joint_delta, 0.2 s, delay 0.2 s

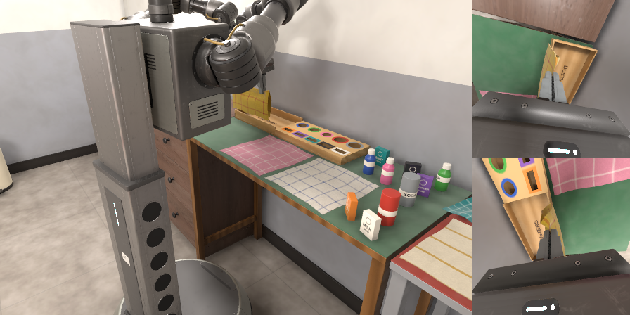R joints 116 -13 -115 81 -65 21 103, 531 61 186, 15 -2 -99, -98 15 -15, 2. L joints 116 30 -118 105 -66 10 65, 556 229 187, 15 -3 -99, 98 -15 15, 2. Torso joints 706. Base. Camera -485 -829 547, 62 64 -44, 71 -70 -2

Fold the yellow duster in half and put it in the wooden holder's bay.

R489489445430518441444498 L469473503415545424454501 T501 B500500500
